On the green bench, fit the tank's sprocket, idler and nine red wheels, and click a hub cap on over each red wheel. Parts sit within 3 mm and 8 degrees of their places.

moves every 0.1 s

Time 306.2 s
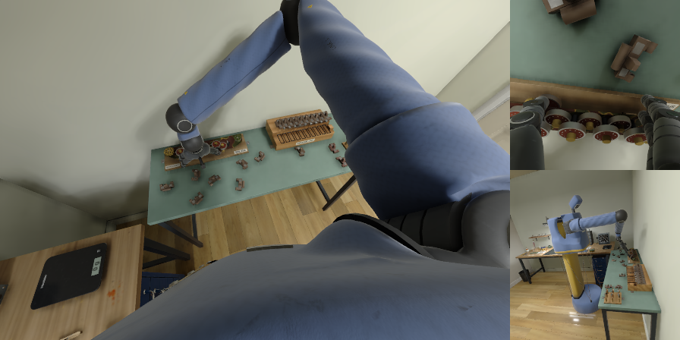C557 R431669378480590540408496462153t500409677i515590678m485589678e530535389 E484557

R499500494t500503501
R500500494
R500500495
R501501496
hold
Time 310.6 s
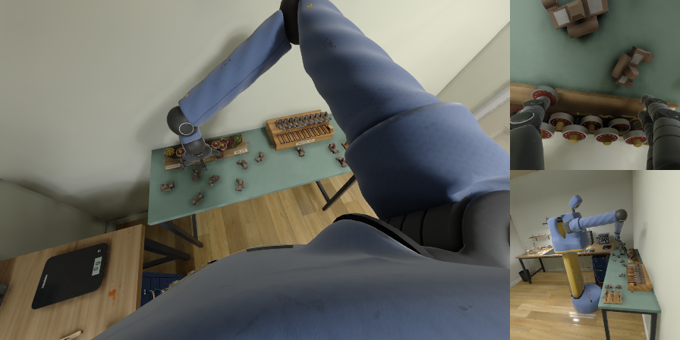C557 R433670376480589540408496461153t500410677i515590678m485589678e530535389 E484557

R506502499t500502501
R503502500
R501502501t500502501
R500501501t500502501
R499501501t500502501
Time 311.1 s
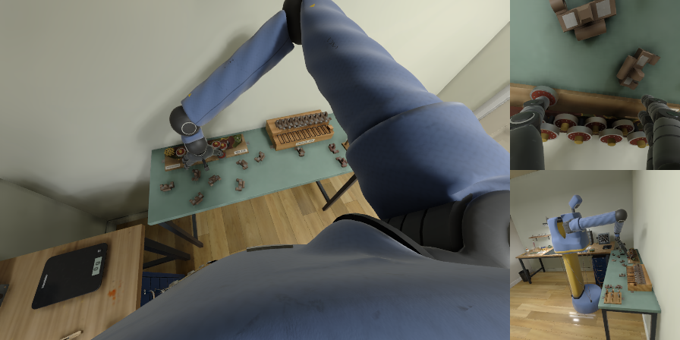C557 R435670376480590540408497462153t500409677i515590678m485589678e532535390 E484557

R499501501
R499501501
R499501502
R499501502
R499501501
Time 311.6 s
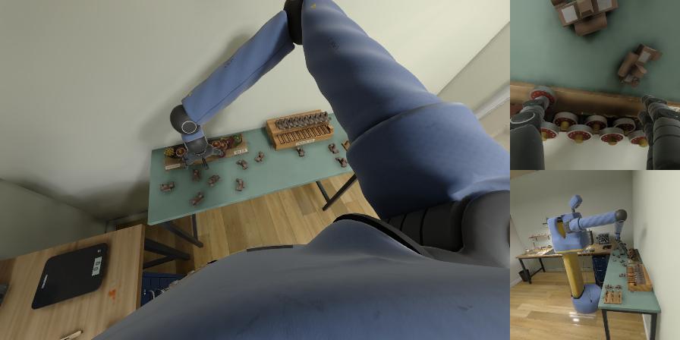C557 R435670377480590540408496462153t500408677i515590678m485589678e532536390 E484557

hold
hold
Rt500504501
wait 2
R500501498
R501500497499499503500
R502500497
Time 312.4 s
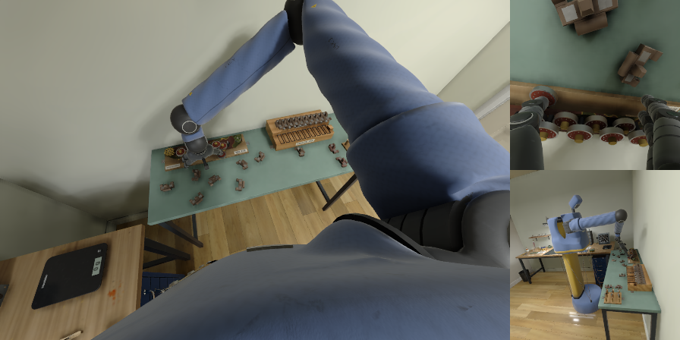C557 R435670377479589539408496461153t500409676i515590678m485589678e534536390 E484557

R503500497499500503500t500504502
R504500497499500503500
R505500498499500504500
R507500499
R508501500498500503500e522504503
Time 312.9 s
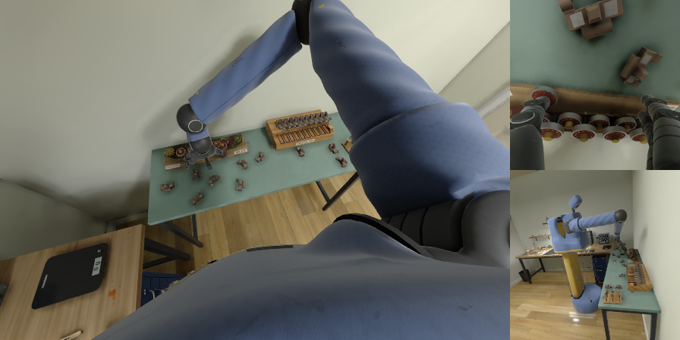C557 R438669377477589539408493461153t500410677i515590678m485589678e538536390 E484557

R508501501e522502502
R507502501
R508502501t500502500
R507502502t500501500
R507502502
